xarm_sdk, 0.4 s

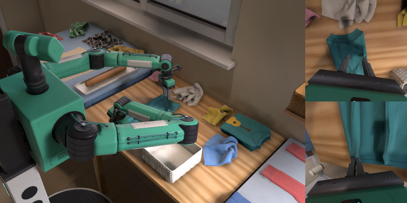R 393 44 29, -5 41 -91, 9 -91 -42, 4. L 727 -18 100, 2 -7 -100, -29 -95 6, 40. Base. Camera -235 -946 1114, 53 58 -62, 74 -68 0
right.set_servo_cartesian([392.9, 43.8, 29.1, -155.4, 0.8, 5.8])
right.set_gripper_position(30)
left.set_servo_cartesian([727.3, -18.3, 100.0, 176.5, -2.0, -17.0])
left.set_gripper_position(308)
base.move(0.0, 0.0, 0.0)

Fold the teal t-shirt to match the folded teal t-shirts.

right.set_servo_cartesian([392.8, 43.7, 29.1, -155.4, 0.8, 5.8])
right.set_gripper_position(44)
left.set_servo_cartesian([737.0, 39.5, 112.5, 175.0, -4.0, -32.0])
base.move(0.0, 0.1, 0.0)
